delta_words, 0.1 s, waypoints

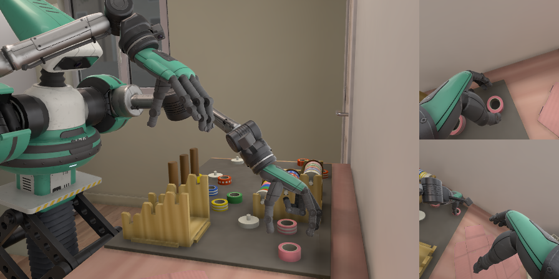R -59 102 661, 0 100 0, 91 0 -41, 96, tips 15 -12 123, 21 106 124, 4 106 125, -13 107 122, -28 104 102. L 154 339 705, -8 93 -35, -98 -1 21, 64, tips 15 -7 125, 24 -87 126, 6 -86 125, -10 -40 66, -21 -39 60. Base. Camera 1260, -1 20 98, 100 4 0

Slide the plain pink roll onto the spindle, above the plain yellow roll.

R right 0 L right 1 down 13 ccw 1 tipright 1 close 1t500500500i500499500m500499500r500500500l500500500 B500500500
